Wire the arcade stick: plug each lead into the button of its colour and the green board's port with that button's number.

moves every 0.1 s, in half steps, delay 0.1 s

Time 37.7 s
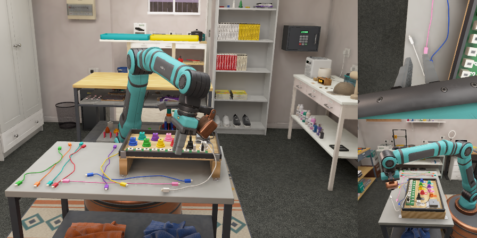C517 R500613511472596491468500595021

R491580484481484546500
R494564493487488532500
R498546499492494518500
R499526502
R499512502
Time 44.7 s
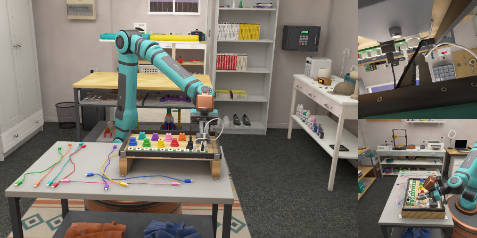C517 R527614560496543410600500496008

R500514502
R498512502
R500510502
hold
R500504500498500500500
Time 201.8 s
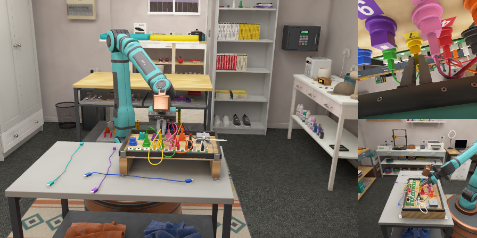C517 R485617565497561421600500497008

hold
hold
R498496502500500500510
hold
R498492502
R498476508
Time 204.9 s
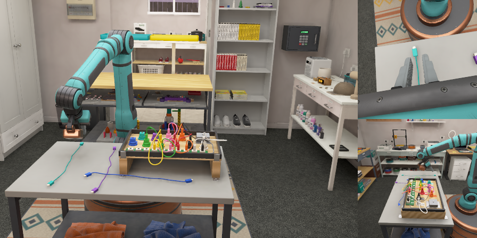C517 R396628603498580560600500504021

hold
hold
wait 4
R500498500
hold
hold
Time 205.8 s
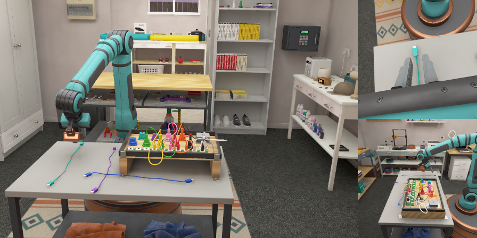C517 R396630603498580560600500504021

R498508512
R493518524500502500500
R491532538
R489540542500504500500
R491548534
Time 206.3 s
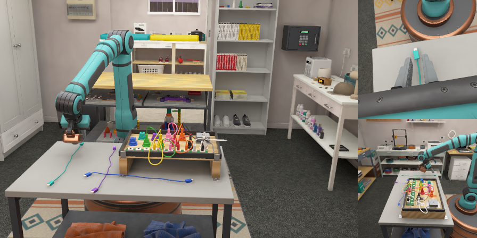C517 R395634606498580560600500503021

R493550522
R496542512
R498530506
R500516504
hold
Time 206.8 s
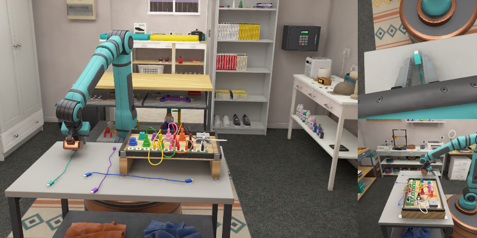C517 R394642610499580560600500502021

hold
hold
R500498500500500500479
hold
hold
R500498502
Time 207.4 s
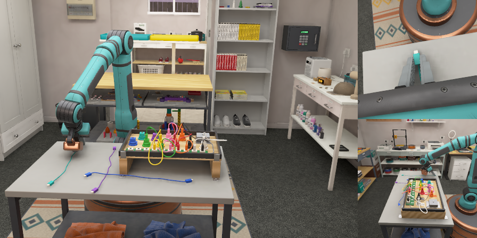C517 R394643610499580560600500502012

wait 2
R500476502498498500500
R502454498496496500500
R504424492490492500500
R506402482484486500500
R511380460478480499500
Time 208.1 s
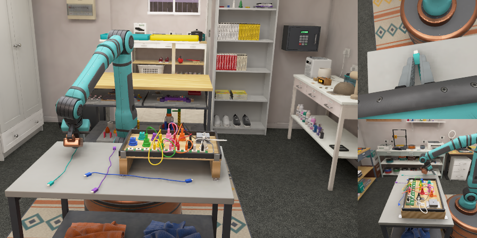C517 R394638609498581559600500504011

R519370439472472497500
R527372414466468495500
R531384397463464493500
R536398384459460489500
R536408375456458486500
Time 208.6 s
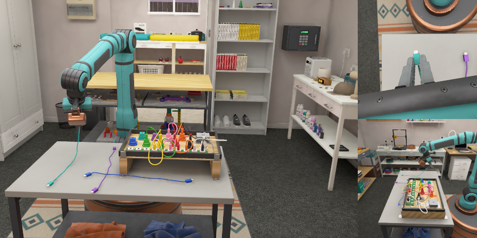C517 R397614597491591541598500522011

R536414371455456483500
R534418370454454480500
R531420372455454477500
R526418373455452474500
R524418373458452469500
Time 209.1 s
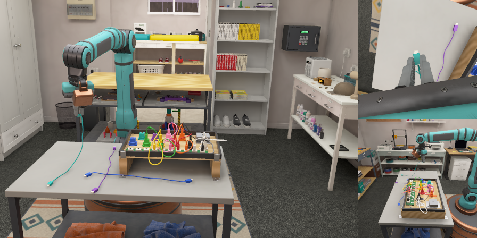C517 R404597572494599511587500549011

R526420376459452468500
R545434381462452464500
R570454391463452463500
R600482410464452459500
R623506431467452457500
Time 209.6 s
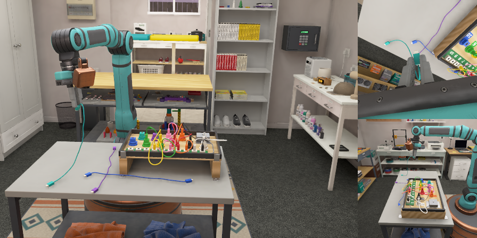C517 R411583548516598486566500575011

R637522455471454456500
R645530472474454455500
R650534491480456454500
R656536507483456453500
R656540518486458456500
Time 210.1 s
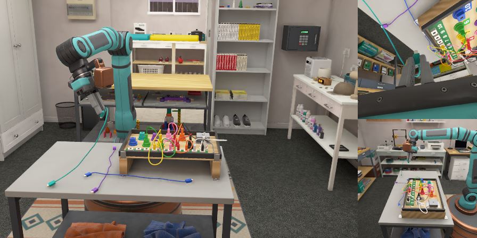C517 R437587538548585479539500592011

R652546528489460457500
R641568532492464459500
R625590532495466462500
R592602526496472468500
R559602518499478476500
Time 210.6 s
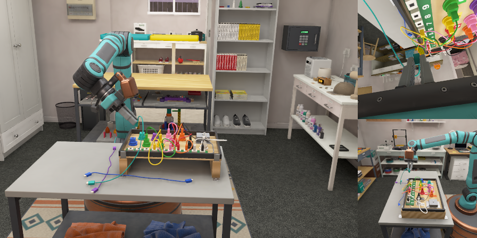C517 R466598542574567490514500599011

R531582511
R515560507499494492500
R506534504500498496500
hold
hold
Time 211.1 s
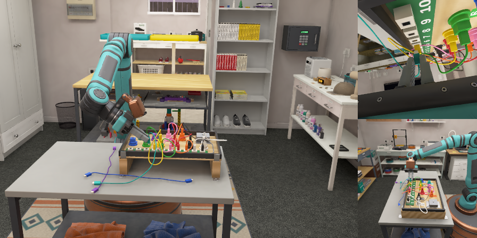C517 R474613544581558497504500600011

hold
R498498504
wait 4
R498496502
hold
hold
R490496504
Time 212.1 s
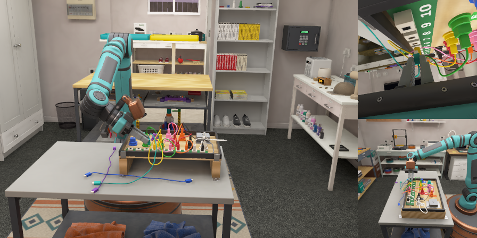C517 R474614544581558497504500600011

R482498507
R482504507
R488510504
R494514502
R498516502
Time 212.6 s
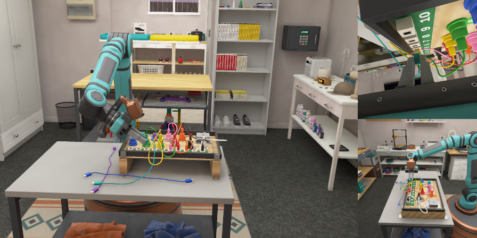C517 R472615545581558497504500600011

R498516502
R500518502500500502500
R502522502
R504524502
R504522502500500504500
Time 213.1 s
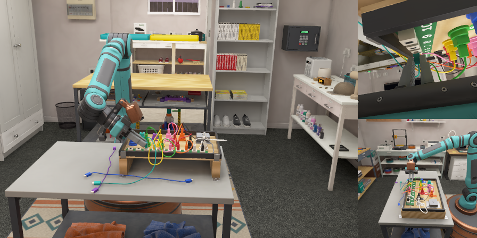C517 R472618545581558497504500600011

hold
R500506502500500502500
R498496502
R498492502
hold
R498492502500500500500
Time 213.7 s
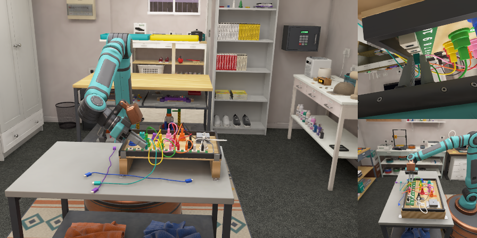C517 R472619545581558497503500600011

hold
hold
hold
R498492502500500498510
hold
hold
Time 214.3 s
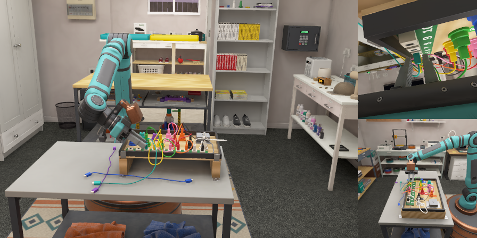C517 R472618545581558497503500600021

hold
R496488502
R490468502
R480442499498500506500
R470420495499498518500
R459410481499496536500
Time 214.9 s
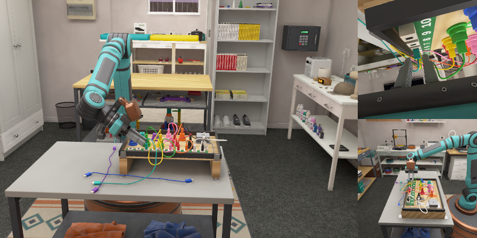C517 R470615545581558497503500600021

R449414466500494556500
R441434448500492572500
R435464433499490580500
R434490428498490584500
R431510427497490586500
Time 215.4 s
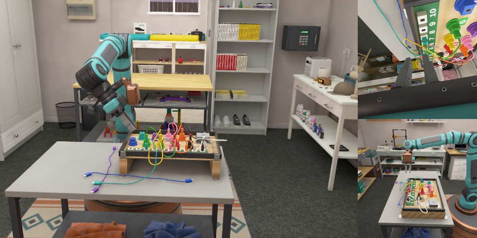C517 R461601537555583500499500600021

R432522430496490588500
R431532433494490588500
R433544438493490584500
R437556446493490580500
R447564456492490570500
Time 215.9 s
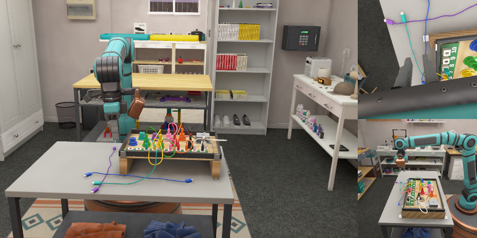C517 R447605523501600500492500600021

R461568468493492558500
R476564479494494542500
R487552490497496526500
R492534497
R496518501499498506500
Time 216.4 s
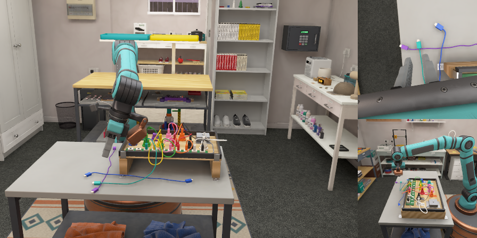C517 R440618516465593495487500599021

hold
hold
hold
R492508503499508508503
R483522504498518516500
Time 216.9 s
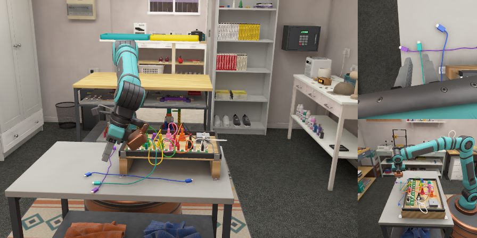C517 R440620516462592495486500599021

R473538503498530528500
R466552503499538534500
R464564504500538534500
R468572504502532530500
R478572505501522522500
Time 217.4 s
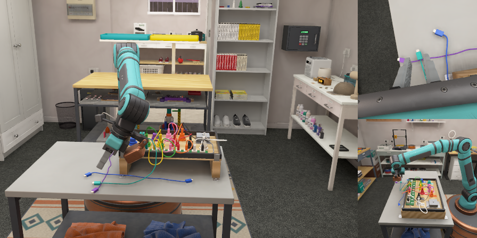C517 R435628516447585503505500600024

R488568503
R497554504
R499538504
R500520502
R500508502500500500475
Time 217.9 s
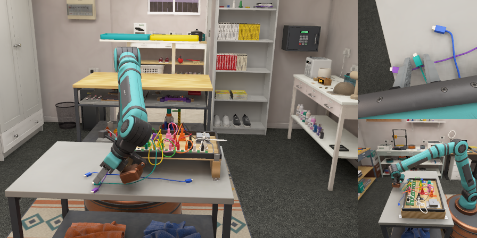C517 R432641517440580508514500599024

hold
hold
R498498502
hold
hold
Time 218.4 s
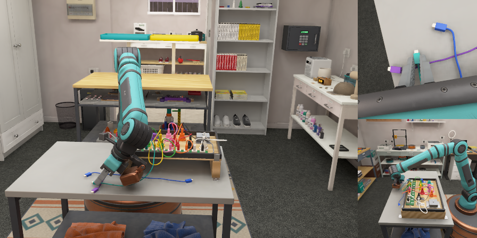C517 R432642517440579509514500599012

hold
R505478505500500498500
R512456510499500494500
R523430519498498486500
R536410525497498478500
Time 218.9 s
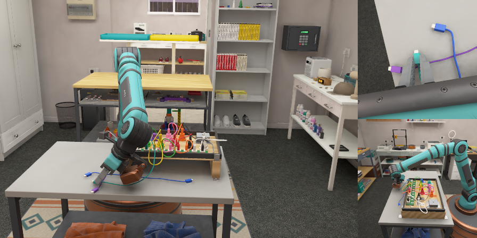C517 R433640517441580509514500599011

R552396537495498466500
R569388547494498456500
R583390557493496447500
R592396564492496441500
R600408568492496437500
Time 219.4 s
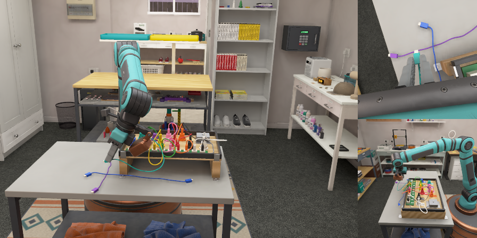C517 R443622524459591505513500599011

R604418572494496434500
R604428576494494432500
R600434581494494430500
R592438593492496428500
R580442603493496428500
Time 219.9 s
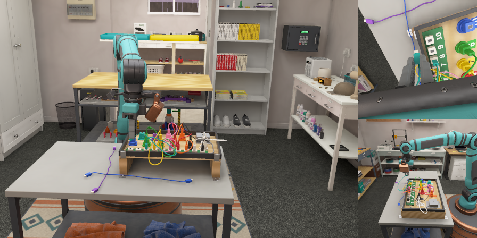C517 R463606538501600500509500600011

R559446617494496428500
R535452628494496430500
R503464638497496432500
R478480642497496436500
R461512639498496440500
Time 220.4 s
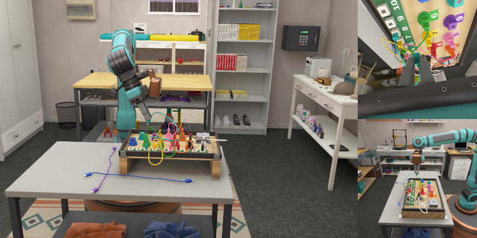C517 R474597560547588497506500600011

R457544627497496446500
R465572596498498456500
R475582563498498468500
R487572533499498480500
R495554516
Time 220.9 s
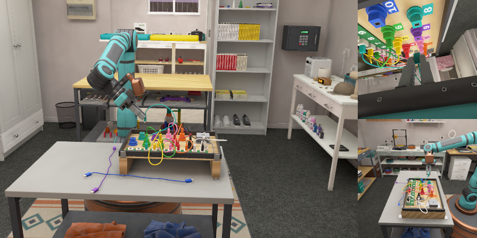C517 R467605582574567496504500600011

R498530508
hold
hold
hold
hold
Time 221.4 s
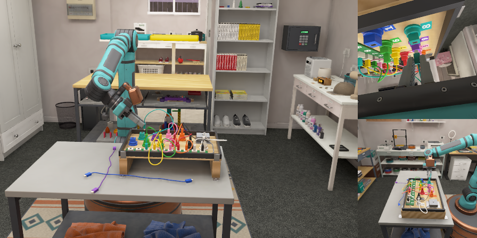C517 R467612584577563497504500600011

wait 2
R490500504500496500500
R482500507500492500500
R480506507
R488512504
R496516504
R500518502
